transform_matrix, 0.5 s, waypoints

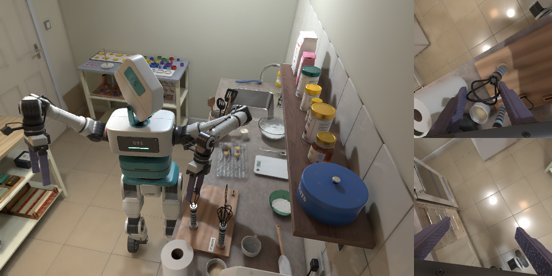R 485 -282 409, 35 0 -94, -66 -70 -25, 128. L 409 292 257, 29 -16 -94, -82 46 -34, 61. Base. Camera 1213 342 1193, -79 0 -61, -3 100 4
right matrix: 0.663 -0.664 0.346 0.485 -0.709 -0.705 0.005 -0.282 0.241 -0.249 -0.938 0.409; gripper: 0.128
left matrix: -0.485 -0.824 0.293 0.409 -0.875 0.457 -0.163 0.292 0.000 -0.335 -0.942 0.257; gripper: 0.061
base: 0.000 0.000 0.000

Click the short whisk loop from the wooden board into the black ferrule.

right matrix: 0.663 -0.665 0.344 0.487 -0.709 -0.705 0.003 -0.280 0.241 -0.246 -0.939 0.409
left matrix: -0.485 -0.833 0.268 0.408 -0.875 0.458 -0.159 0.294 0.009 -0.311 -0.950 0.237; gripper: 0.046
